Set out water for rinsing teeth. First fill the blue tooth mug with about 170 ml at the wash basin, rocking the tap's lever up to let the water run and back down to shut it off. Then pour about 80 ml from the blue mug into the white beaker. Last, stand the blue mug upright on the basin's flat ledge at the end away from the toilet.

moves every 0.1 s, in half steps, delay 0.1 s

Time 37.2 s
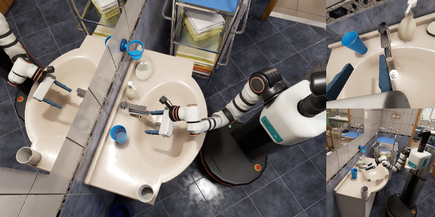C570 R484753334420558515520502598085e577765339

R431520455503488508500
R425518470502488513500
R435516482502488513500
R455510492502492510500
R474506498501494507500
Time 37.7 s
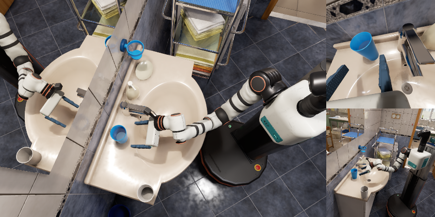C570 R466759325415553509511500599096e570761337

R489502499
hold
hold
hold
R496504500
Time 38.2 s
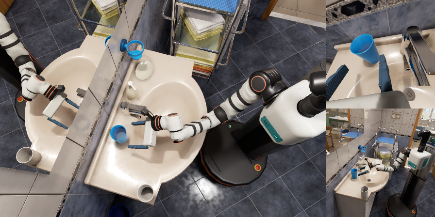C570 R463760325414551507509500600096e568760338

R484510501
R468516501
R457524500
R450530501
R449530503
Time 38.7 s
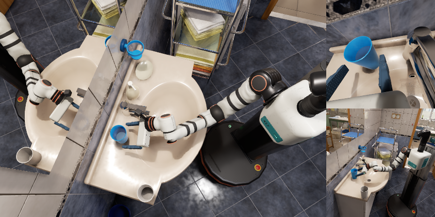C570 R453766325414551508509500600096e562756339

R456524502
R468518497499498502490
R483510489
R496502487
R501498489
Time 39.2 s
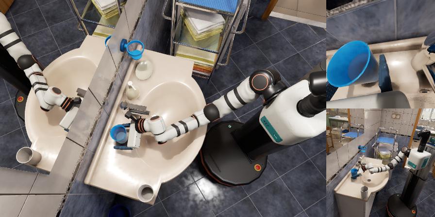C570 R445770324414550507509500600086e556751338

hold
hold
R503498499502500501460
R503498499502500501460
R503498499500500500460
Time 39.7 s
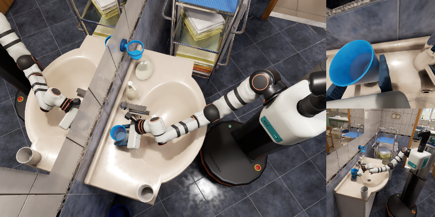C570 R445770324414550508508500600067e556751337

R503498499500500500490
R503498499500500500490
R503498499500500500490
hold
hold
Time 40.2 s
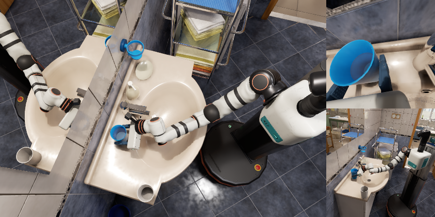C570 R445770324414550508508499600067e556751337

hold
hold
R503490499
R503480499
R505468494499498502500
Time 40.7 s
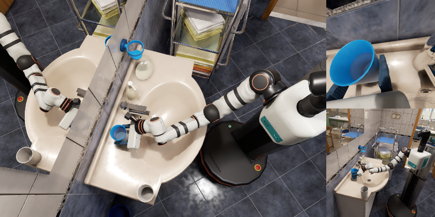C570 R445770324414550508508499600067e556751337

R512464486499494502500
R524462472499490502500
R536464458500484500500
R547464441500480500500
R556464428499480497500
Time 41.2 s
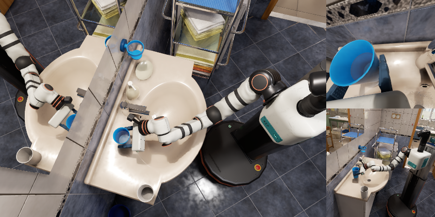C570 R451760316413550498498500600067e559753336

R561470422499478493500
R565474419498478487500
R566482422494478481500
R563486427492478476500
R559490431492478473500
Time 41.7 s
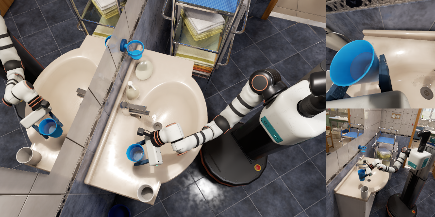C570 R469754293424561477475505597067e567752322

R556494437492480473500
R552496439492480473500
R551498441489480474500
R550498443487478473500
R550500443486478475500
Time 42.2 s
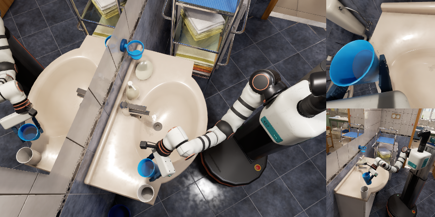C570 R482753278445573460461520590067e567748317

R549500442487478477500
R549502442487476477500
R547502445484478478500
R542504450485480481500
R534506457488482485500
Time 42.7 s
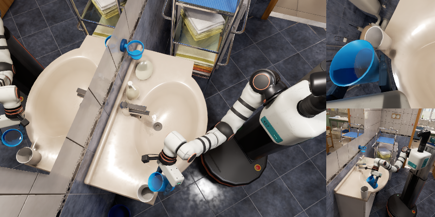C570 R494754262471576441449540576067e566745314

R522508462492488489500
R506516467495492493500
R494524472496496495500
R489522483
R490514488
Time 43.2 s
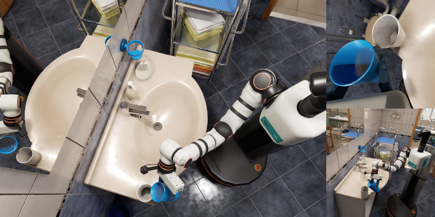C570 R496760253482574435446548569067e564743314

hold
hold
hold
hold
hold
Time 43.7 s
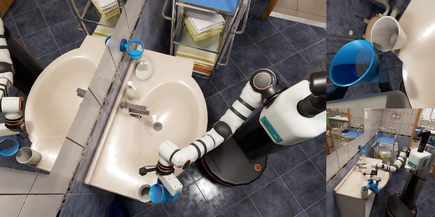C570 R495760252482574435446548569067e563742314

hold
hold
hold
hold
hold
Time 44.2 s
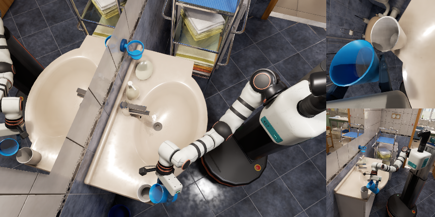C570 R495760252482574435446548569067e563742314

hold
hold
R503498499498500486500
R503496499497500471500
R504496500496498464500
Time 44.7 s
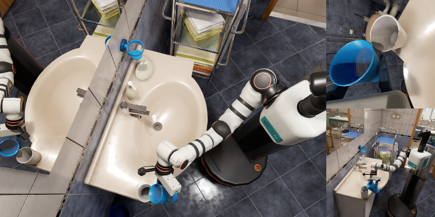C570 R495760252488575435450552569067e562741314

R506496501496500464500
R509494500497500467500
R512492499496500469500
R509492500498500478500
R504494502499500488500
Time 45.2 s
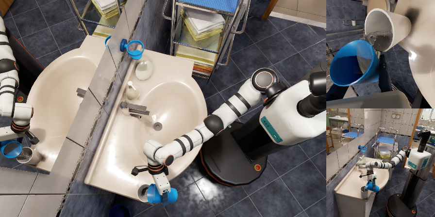C570 R496760252513573432470568567067e551730317

R504496500499500493500
R504496500498500495500
R504496500498500495500
R504496500499500493500
R504498500499500493500
